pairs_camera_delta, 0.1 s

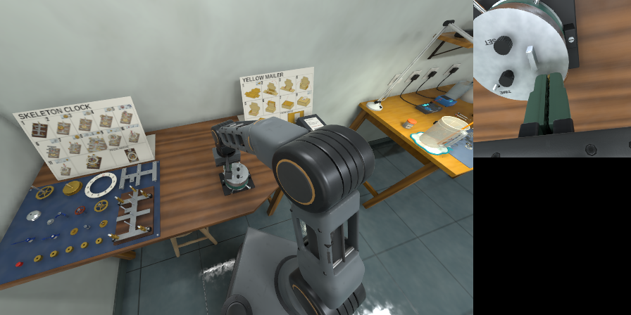R -38 37 661, 0 61 79, -96 22 -18, 1. Base. Head 17 52. Camera 643, 0 -61 -79

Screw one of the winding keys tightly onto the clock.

position x=+1 y=+0 z=-1 rotation rx=+0.0 ry=+19.1 rz=+24.8 grip=-1 | base forward=+0 left=+0 turn_left=+0.0
